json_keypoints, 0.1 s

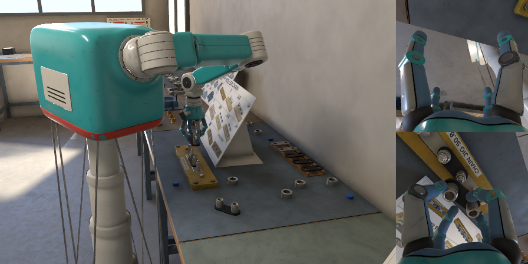R 348 -64 108, -1 -1 -100, 39 92 -1, 67, tips 0 -39 123, 18 0 118, 0 41 123, -18 0 118. L 324 228 143, -1 0 -100, 50 -87 -1, 126, tips 0 73 123, 73 0 123, 0 -73 123, -73 0 123. Base. Camera -523 -1038 597, 64 69 -34, 74 -68 -1
{"right": {"points": [348.9, -63.2, 228.1, 330.7, -104.2, 108.5, 365.1, -23.8, 107.7], "thumb": [0.0, -39.4, 123.1], "index": [17.8, 0.0, 118.1], "middle": [0.0, 41.4, 123.2], "ring": [-17.8, 0.0, 118.1]}, "left": {"points": [324.8, 228.2, 262.7, 360.1, 165.0, 142.3, 287.3, 291.7, 143.1], "thumb": [0.0, 72.7, 123.1], "index": [72.8, 0.0, 123.1], "middle": [0.0, -72.8, 123.1], "ring": [-72.8, 0.0, 123.1]}, "base": [0.0, 0.0, 0.000]}

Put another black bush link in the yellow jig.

{"right": {"points": [363.5, -22.1, 224.1, 346.0, -55.2, 104.4, 379.8, 9.2, 103.8], "thumb": [0.0, -22.2, 119.1], "index": [17.1, 0.0, 117.8], "middle": [0.0, 16.2, 117.1], "ring": [-17.0, 0.0, 117.8]}, "left": {"points": [324.6, 228.1, 262.4, 359.8, 164.9, 142.0, 287.2, 291.6, 142.8]}}
